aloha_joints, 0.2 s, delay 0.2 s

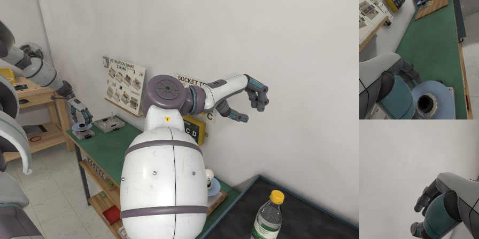R joints 53 66 -4 137 19 -81 54, 649 -430 562, 72 -25 -65, 61 -23 76, 25, tips 21 35 153, 30 80 155, 6 81 155. L joints 5 110 -36 88 -5 45 67, 456 697 102, -1 0 -100, -60 80 0, 73, tips 21 -11 153, 34 -105 154, 9 -104 155. Torso joints 498. Base. Camera 190 -689 772, 57 69 -45, 78 -62 4
[0.087, 1.921, -0.621, 1.543, -0.081, 0.780, 1.173, 0.61, 0.021, -0.011, 0.153, 0.034, -0.105, 0.154, 0.009, -0.104, 0.155, 0.923, 1.159, -0.075, 2.383, 0.324, -1.419, 0.951, 0.21, 0.021, 0.035, 0.153, 0.030, 0.080, 0.155, 0.006, 0.081, 0.155, 0.498, 0.000, 0.000, 0.000]

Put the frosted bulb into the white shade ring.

[0.346, 2.008, -0.841, 1.804, 0.094, 0.415, 1.128, 0.61, 0.021, -0.011, 0.153, 0.034, -0.105, 0.154, 0.009, -0.104, 0.155, 0.923, 1.159, -0.074, 2.384, 0.324, -1.421, 0.950, 0.21, 0.022, 0.035, 0.154, 0.030, 0.081, 0.155, 0.006, 0.080, 0.155, 0.498, 0.000, 0.000, 0.000]
